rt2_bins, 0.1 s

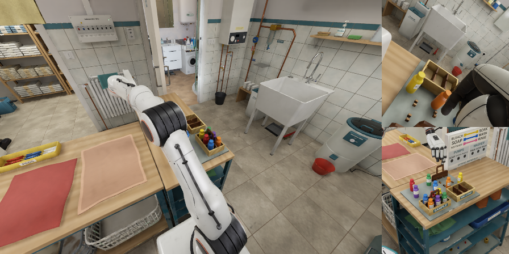R 706 -21 159, -2 -9 -100, -8 -99 9, 21, tips 21 36 176, 22 96 178, 9 61 105, -14 57 93, -31 56 84. Base. Camera 17 118 670, 67 -35 -65, -46 -89 0

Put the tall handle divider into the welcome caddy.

0 129 128 125 129 127 128 225 128 128 128 128 127 128 128 128 128 128 128 128 128 128 128 128 128 128
